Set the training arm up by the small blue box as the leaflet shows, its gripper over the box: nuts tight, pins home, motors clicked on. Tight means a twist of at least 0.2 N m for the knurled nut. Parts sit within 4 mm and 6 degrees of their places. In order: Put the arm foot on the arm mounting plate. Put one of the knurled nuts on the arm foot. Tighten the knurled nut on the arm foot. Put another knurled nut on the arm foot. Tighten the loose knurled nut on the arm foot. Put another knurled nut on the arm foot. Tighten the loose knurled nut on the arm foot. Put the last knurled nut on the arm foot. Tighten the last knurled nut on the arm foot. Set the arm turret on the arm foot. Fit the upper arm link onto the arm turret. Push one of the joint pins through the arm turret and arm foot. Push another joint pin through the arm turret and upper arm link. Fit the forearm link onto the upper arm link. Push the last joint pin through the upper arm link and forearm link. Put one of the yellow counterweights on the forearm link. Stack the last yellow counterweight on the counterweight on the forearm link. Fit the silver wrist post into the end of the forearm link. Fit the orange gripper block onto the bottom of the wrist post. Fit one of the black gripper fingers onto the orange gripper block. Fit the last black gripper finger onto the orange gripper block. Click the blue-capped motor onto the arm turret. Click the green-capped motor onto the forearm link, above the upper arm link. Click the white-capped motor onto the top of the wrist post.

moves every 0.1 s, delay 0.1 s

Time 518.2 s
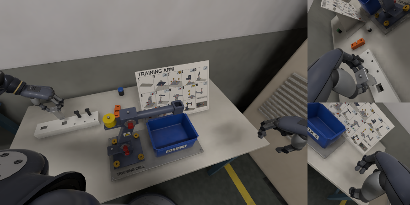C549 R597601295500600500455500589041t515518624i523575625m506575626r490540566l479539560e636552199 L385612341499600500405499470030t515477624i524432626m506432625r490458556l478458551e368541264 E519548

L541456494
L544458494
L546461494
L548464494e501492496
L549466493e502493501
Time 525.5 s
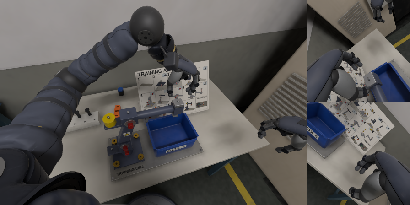C549 R597602295500600500455500589041t515518624i523575625m506575626r490540566l479539560e636552199 L521572324499600498404498471050t515485625i524421626m506421626r490460566l478461560e432567330 E519548

L500476500
L500480500
L500486500
L500493500
L500498500
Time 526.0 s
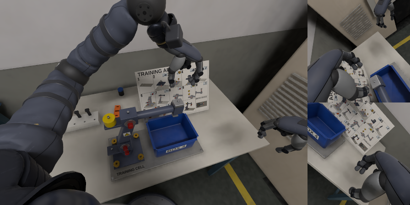C549 R597602295500600500455500589041t515518624i523575625m506575626r490540566l479539560e636552200 L521563324499600498404498471050t515485625i524421626m506421626r490460566l478461560e435561331 E519548

hold
hold
B499500501
B495500510
B488500527
R498499499 L497499499 B481499545
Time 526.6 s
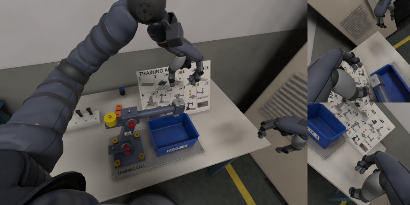C549 R596602295500600500455500589041t515518624i523575625m506575626r490540566l479539560e635552197 L521563324498600498404498471050t515485625i524421626m506421626r490460566l478461560e436561332 E519548

R497498499 B476499556
B475499558
B477499552
B483499538
B491500519
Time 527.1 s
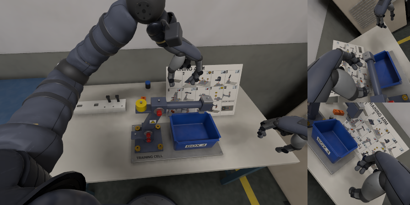C549 R597601295500600500455500590041t515518624i523575625m506575626r490540566l479539560e637552200 L521562325499600498404498471050t515485625i524421626m506421626r490460566l478461560e435561331 E519548

hold
R502501501 L503501502
hold
hold
hold
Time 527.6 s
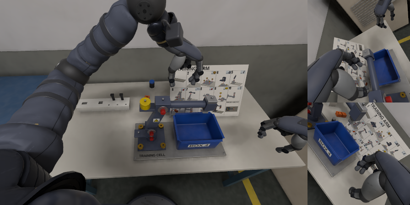C549 R597602295500600500455500589041t515518624i523575625m506575626r490540566l479539560e636552200 L521563325498600498404498471050t515485625i524421626m506421626r490460566l478461560e435561331 E519548

hold
hold
L497500512503501501500t500501500i500499500m500499500
L493500525506503501500
L487505537509505502500
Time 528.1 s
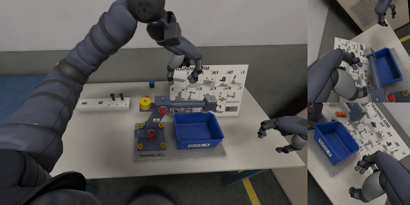C549 R597602295500600500455500589041t515518624i523575625m506575626r490540566l479539560e636552200 L519563330497600502404498473051t515486625i524420626m506420626r490460566l478461560e433561331 E519548

L481513545512507503500
L477523547514508502500
L474532545516507502500
L473539541516507502500
L473543536515508502500
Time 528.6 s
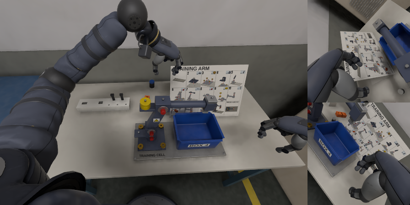C549 R597602295500600500455500589041t515518624i523575625m506575626r490540566l479539560e636552199 L507576355495596529401499486051t515486625i524420626m506420626r490460566l478461560e418569325 E519548

L474548531515508501500
L475552527515507500500
L476555523514507500500
L477557519513507500500
L478559515513506499500
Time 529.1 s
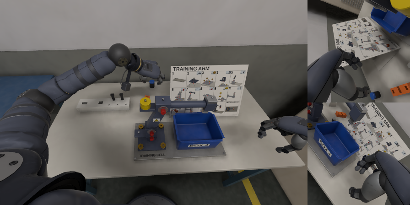C549 R597601295500600500455500589041t515518624i523575625m506575626r490540566l479539560e636552200 L492608371500583555400499501051t515486625i524420626m506420626r490460566l478461560e401581312 E519548

L480561511513506499500
L483562506512506499500e483512478
L486562502511506499500
L489558498510505499500
L492552495508504498500
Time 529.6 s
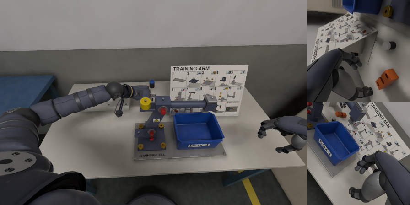C549 R597601295500600500455500589041t515518624i523575625m506575626r490540566l479539560e636552200 L484638374507571570401499511051t515486625i524420626m506420626r490460566l478461560e393588300 E519548

L495539494506503499500
L498525495504502499500
L499512497
L500504499
L500500500
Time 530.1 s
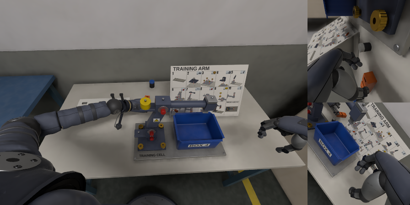C549 R597601295500600500455500589041t515518624i523575625m506575626r490540566l479539560e636552200 L483650372511567574401500514051t515486625i524420626m506420626r490460566l478461560e393593297 E519548

hold
hold
hold
L500505506
L501510512
L502513515
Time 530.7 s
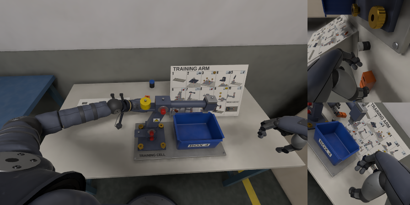C549 R597601295500600500455500589041t515518624i523575625m506575626r490540566l479539560e636552200 L483653375511567574401500514051t515486625i524420626m506420626r490460566l478461560e395593299 E519548

L502514515
L502511512
L501507508
L500504504
L500501501
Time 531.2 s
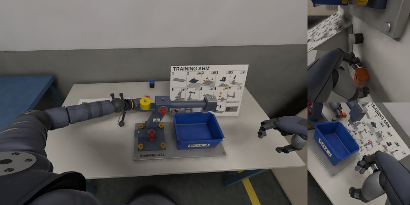C549 R597601295500600500455500589041t515518624i523575625m506575626r490540566l479539560e636552200 L484657380511567574401500514051t515486625i524420626m506420626r490460566l478461560e399592304 E519548

hold
Lt500495500i500505500m500505500
Lm500506500
Lt500495500i500506500
Lt500495500i500507500m500506500
Lt500495500i500507500m500506500
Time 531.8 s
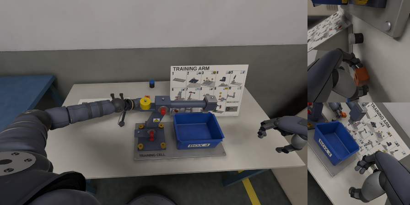C549 R597601295500600500455500589041t515518624i523575625m506575626r490540566l479539560e636552200 L484657380511567574401500514041t515482625i523425626m506426626r490460566l478461560e399592303 E519548

Li500507500m500506500
Lt500495500i500507500m500506500
Lt500495499i501507499m500500499
Lt500499499i500503499m500502499
Lt501488497i500507498m500506498r500500499l501500499
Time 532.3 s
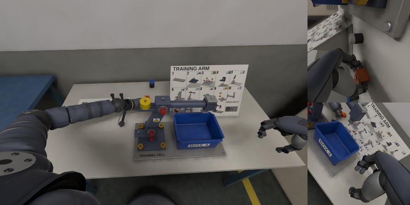C549 R597601295500600500455500589041t515518624i523575625m506575626r490540566l479539560e636552200 L484657380511567574401500514031t515477625i524433626m506431625r490460566l478461560e399592303 E519548

Lt502477493i499512496m499512496r500500497l501500497
Lt503470490i498515495m499514495
Lr500500497l501500497
Lt502472491r500500497l501499497
Lt502480495i499511497m500510497
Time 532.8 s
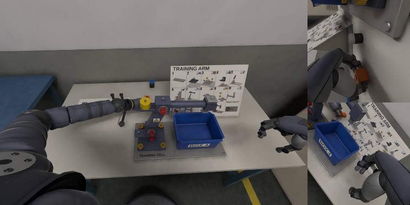C549 R597601295500600500455500589041t515518624i523575625m506575626r490540566l479539560e636552200 L484658380511567574401500514027t515475624i523433625m506433625r490460562l479461556e399592303 E519548

Lr500500497l500500498
Lt502480495m500509497r500500497l500500498
Ll500500498
hold
L500494501r500499498l500499498
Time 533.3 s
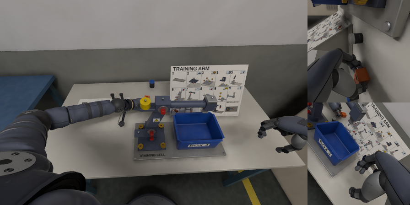C549 R597601295500600500455500589041t515518624i523575625m506575626r490540566l479539560e636552200 L484658380511567574401500514028t515476624i523433625m506433625r491460558l479460553e399592303 E519548

L500482501
L502466502
L503452502r499499499l500499499
L503442502500499500500t501477493i499512496m499511495
L504438501t501474492i498513496m499512495r499498499
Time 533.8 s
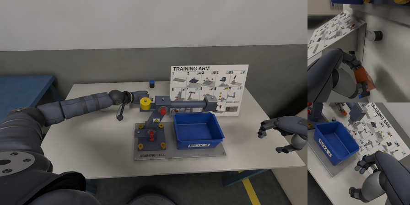C549 R597601295500600500455500589041t515518624i523575625m506575626r490540566l479539560e636552200 L485638381510567574401500513028t516476624i524434625m506433625r490459556l478459551e395586303 E519548

L505437500t502471490i498514496m499514494
L506437498500499501500
L507437496m500513495
L507437494t501472491
L508438492501499500500
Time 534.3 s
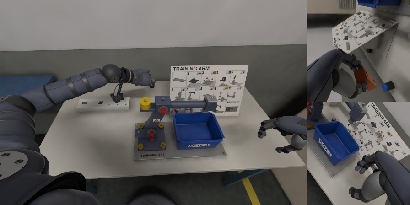C549 R597601295500600500455500589041t515518624i523575625m506575626r490540566l479539560e636552200 L488603379508567574401499512027t516475624i523433625m507433625r490457556l478459551e393575307 E519548

L510439489
L512439486500499500500
L513440483
L515443479500499500500
L517445474500498500500
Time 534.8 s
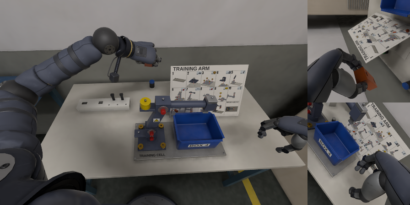C549 R597601295500600500455500589041t515518624i523575625m506575626r490540566l479539560e636552199 L495568370507567574400499510027t515476624i523434625m507433625r490457556l478459551e399567315 E519548

L520449468500498500500
L522455463500498500500
L525463457500498501500
L527471452500498501500
L529481448500498500500
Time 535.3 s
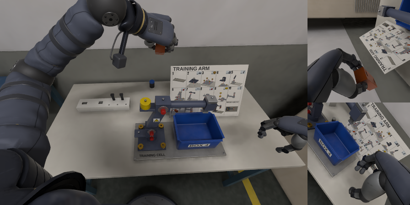C549 R597601295500600500455500589041t515518624i523575625m506575626r490540566l479539560e636552200 L507548350503567574400498506027t515476624i523434625m507433625r490457556l478459551e415555326 E519548

L530492446501497500500
L530504446501497501500e545480513
L529515448500498501500e547483509
L528524450499498500500e552492506
L527531453500498500500e551491503
